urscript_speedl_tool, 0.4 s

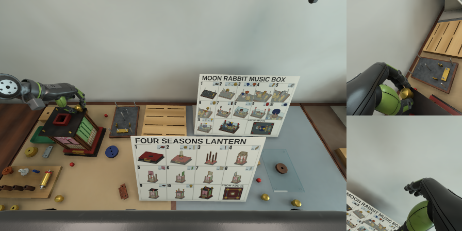R 290 111 435, 0 100 -1, 0 1 100, 96, tips 15 -12 123, 21 106 124, 4 106 125, -13 107 122, -28 104 102. L -379 468 364, 0 100 1, -55 1 -84, 18, tips 15 -30 124, 24 -62 126, 6 -63 125, -10 -43 56, -22 -42 51. Base. Head 0 55. Camera 683, 0 82 57, 100 0 0

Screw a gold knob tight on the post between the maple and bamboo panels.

speedl(in_tool([0.000, 0.000, 0.000, 0.00, 0.00, 0.00]), a=5) # right
rq_move(0) # right
set_thumb([0.000, 0.000, 0.000]) # right
set_index([0.000, 0.000, 0.000]) # right
set_middle([0.000, 0.000, 0.000]) # right
set_ring([0.000, 0.000, 0.000]) # right
set_little([0.000, 0.000, 0.000]) # right
speedl(in_tool([0.001, 0.001, 0.001, 0.02, 0.01, 1.51]), a=5) # left
rq_move(248) # left
set_thumb([0.000, 0.000, 0.000]) # left
set_index([0.000, 0.000, 0.000]) # left
set_middle([0.000, 0.000, 0.000]) # left
set_ring([0.000, 0.000, 0.000]) # left
set_little([0.000, 0.000, 0.000]) # left
set_base([0.000, 0.000, 0.000])
set_head([0.00, 0.00])
